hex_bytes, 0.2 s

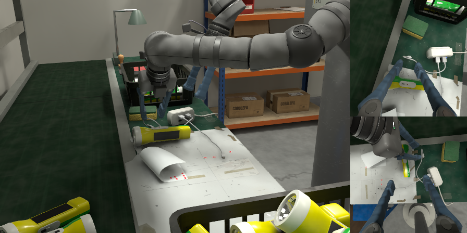R 50 308 1046, -39 91 -13, -31 0 95, 85. L -80 379 1049, -16 87 47, 95 1 31, 36. Camera 456, -1 35 94, 100 3 0

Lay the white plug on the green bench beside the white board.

8008008008008008005028058036AE800800800B63
